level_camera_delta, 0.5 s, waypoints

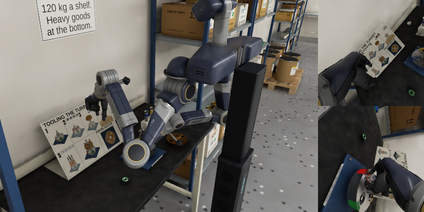R -57 807 1158, -37 80 47, -78 1 -63, 17, tips 15 24 124, 15 68 126, 6 45 63, -10 43 56, -22 42 51. L -245 551 1030, 0 100 0, 64 0 -77, 24, tips 15 -19 125, 15 -74 125, 6 -43 74, -10 -40 66, -21 -39 60. Base. Camera 892, 1 44 90, 100 -2 0

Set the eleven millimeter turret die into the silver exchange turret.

R481481457486510490514t500491500i500512500m500499510r500497507l501497506 L500500500500500500500t500501500i500500500m500500499r500500500l500500500 B500500500
